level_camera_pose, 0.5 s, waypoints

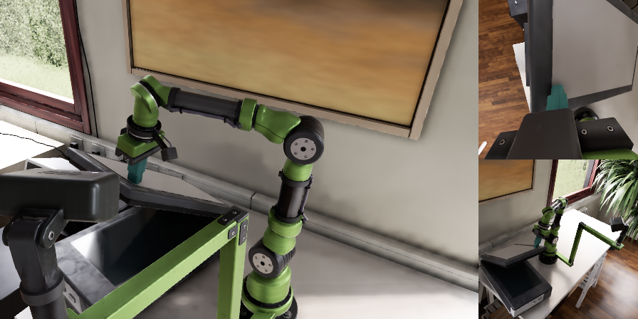R -212 422 710, -24 96 17, 49 -3 87, 0. Camera 790, 3 45 89, 100 -7 0
R447605427476596517549497587000

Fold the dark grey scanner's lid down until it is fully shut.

R437633416488599506540499592000
